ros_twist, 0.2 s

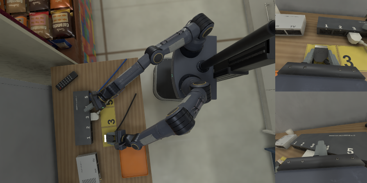R 736 334 56, 76 61 -24, 55 -79 -26, 0. L 588 509 22, 81 9 -57, 11 -99 0, 47. Camera 418 271 954, 0 -7 -100, -100 -4 0

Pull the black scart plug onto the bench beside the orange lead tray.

right_twist: {linear: {x: 0.000, y: 0.000, z: 0.000}, angular: {x: 0.00, y: 0.00, z: 0.00}}
right_gripper: {position: 0.001}
left_twist: {linear: {x: -0.003, y: 0.000, z: -0.007}, angular: {x: 0.00, y: 0.00, z: 0.00}}
left_gripper: {position: 0.034}
